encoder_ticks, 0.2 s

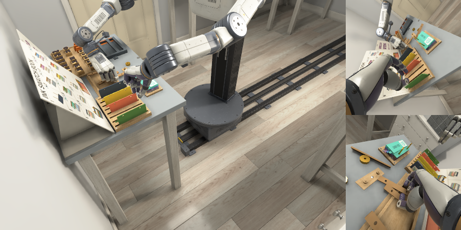R joints 79 20 -90 40 123 -71 -81, 675 -129 810, -1 0 -100, -2 100 0, 13, tips 17 27 106, 17 67 107, 6 43 74, -10 40 66, -22 39 60. L joints 79 16 -42 28 90 -90 -102, 731 169 937, 28 -17 -95, 24 97 -11, 13, tips 15 -33 124, 24 -61 126, 7 -61 125, -10 -40 66, -21 -39 59. Torso joints 623. Base. Camera 1072 717 1467, -46 -51 -72, -69 72 -6
2950,2275,1025,2498,3451,1241,1131,13,17,27,106,17,67,107,6,43,74,-10,40,66,-22,39,60,2949,2228,1575,2364,3071,1025,892,13,15,-33,124,24,-61,126,7,-61,125,-10,-40,66,-21,-39,59,623,0,0,2048

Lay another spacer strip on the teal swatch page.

2950,2275,1025,2500,3451,1242,1131,8,18,32,106,18,62,107,6,43,75,-9,40,66,-21,39,60,2949,2228,1575,2365,3071,1026,892,14,15,-33,124,24,-62,126,7,-61,125,-10,-40,66,-21,-39,59,623,0,0,2048
